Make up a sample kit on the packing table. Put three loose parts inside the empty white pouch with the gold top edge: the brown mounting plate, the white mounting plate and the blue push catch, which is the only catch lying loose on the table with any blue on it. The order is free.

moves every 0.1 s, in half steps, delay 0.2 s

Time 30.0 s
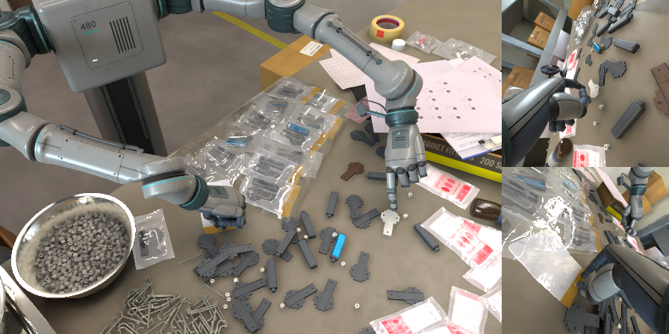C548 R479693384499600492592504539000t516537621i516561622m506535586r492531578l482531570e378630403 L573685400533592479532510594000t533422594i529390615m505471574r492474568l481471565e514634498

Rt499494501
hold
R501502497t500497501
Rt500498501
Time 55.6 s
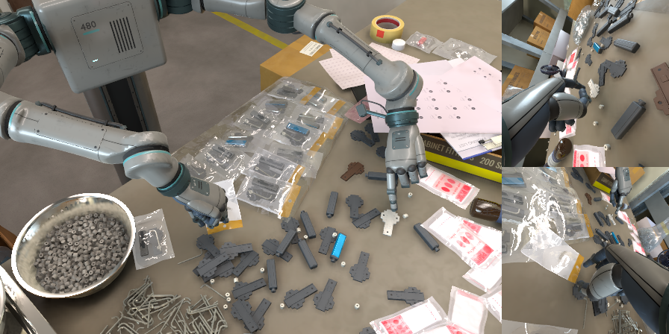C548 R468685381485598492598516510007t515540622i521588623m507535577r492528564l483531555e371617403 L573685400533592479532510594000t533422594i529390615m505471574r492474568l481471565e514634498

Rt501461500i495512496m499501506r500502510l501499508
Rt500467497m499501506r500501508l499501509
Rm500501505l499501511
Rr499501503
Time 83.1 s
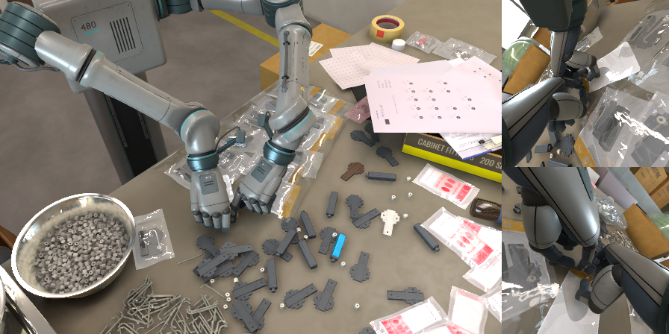C548 R475697389500600503521503402000t517537604i519558604m506537587r492531578l482532570e397600422 L495692394509600496577495564000t533422594i529390615m505471574r492474568l481471565e512627493

Ri501495499
Rt500497500i501495498
Rt500500499i500498498
Rt501507496i501494495m500499497r500499497l501499498
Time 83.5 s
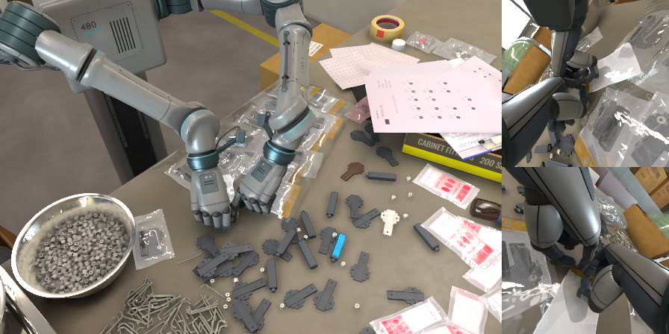C548 R475697389500600503521503402000t518538605i520553603m506537587r492531578l482532570e397599422 L495692394509600496577495564000t533422594i529390615m505471574r492474568l481471565e512627493

R500500500t502513493i502491493m500498496r500499496l501499496
R500496500t502513492i503489492m500498496r500499496l502499496
R500492500m500498496r500499496l502499496
R500490500t502513492m500498496r500499496l502500496
R499488498m500498496r500499496l501499496
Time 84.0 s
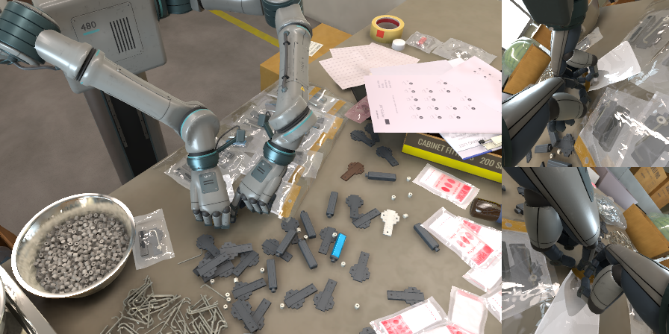C548 R475696389500600503521503402000t517540604i520551602m506535583r492530575l483531566e397599422 L494692394509600496577495564000t533422594i529390616m505471574r492474568l481471565e512627493

Rm500499496r500499496l501499496
R502496499m500499496r500499496l500499496
Rm500499496r500499496 Li499502501
R500500500m500499496r500499496
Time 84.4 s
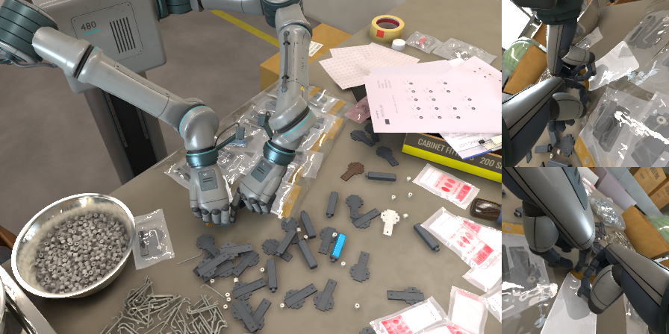C548 R475695389500600503521503402000t517540604i520551602m507533578r492529570l484530561e396598422 L494692394509600496577495564000t533422594i529390615m505471574r492474568l481471565e512627493

Rm500499496r500500496l500501499
Rm500500496l500501499
Rl500501499
Rm500500497r500500497 L502502499
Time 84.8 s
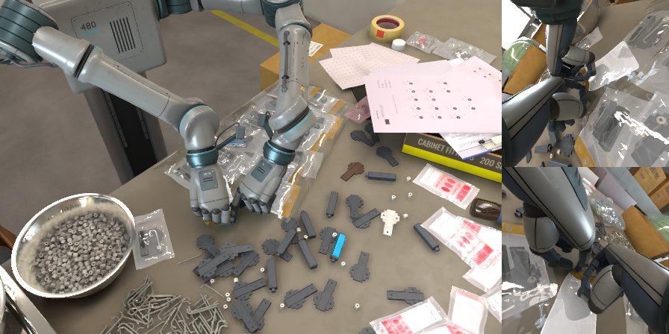C548 R475694389500600503521503402000t517540604i520551602m507532574r492528566l483530558e396598422 L494692394509600496577495564000t533422594i529389616m505471574r492474568l481471565e512627493

Rm500500498 L503496497
Rr500501498l501500500 L506488493
L513476490502496499500
R500498500r499501498 L528466494500492500500i501499500
R501492502 L551462505501488502500i501499499e506496513
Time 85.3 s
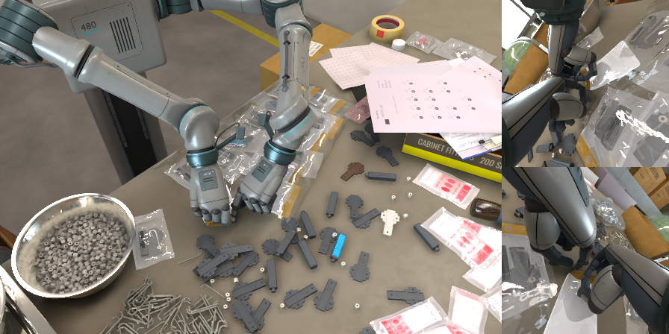C548 R475694389500600503521503402000t517540604i520551602m507532570r492528564l483531557e396598422 L495691393509600497577495564000t533422594i528391616m505471574r492474568l481471565e512627492

R499486503 L568460515501486502500
R500482504e492494497 L574464521501486502500
R499480503 L575464525501486502500i500499500
R499482503 L573464526501486502500
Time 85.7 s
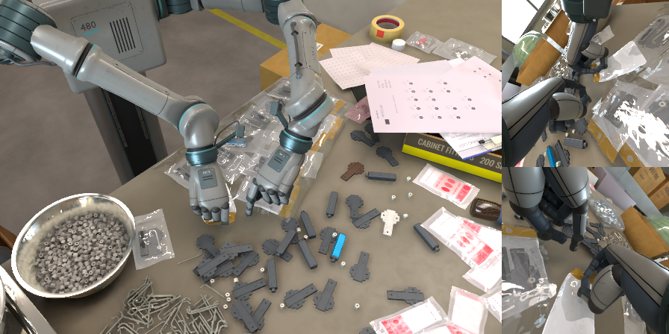C548 R475693389500600503521503402000t517540604i520551602m507532570r492529564l483531556e396597423 L505683394508600498572495570000t533422594i529390616m505471574r492474568l481471565e512625494

R501488502 L565468523501486502500
R500494500 L552476518501490502500
L535484510
L515492504500498500500
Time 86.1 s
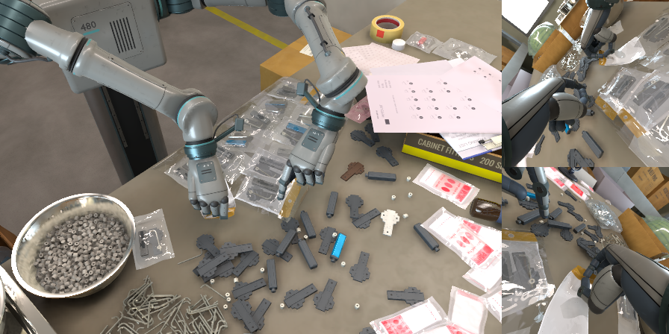C548 R475689390500600503521503402000t517540604i520551602m507532570r492529564l483531556e394595422 L522674400507600499563496577000t533422594i529389616m505471574r492474568l481471565e514623499

hold
hold
hold
Lt499504505i498501500
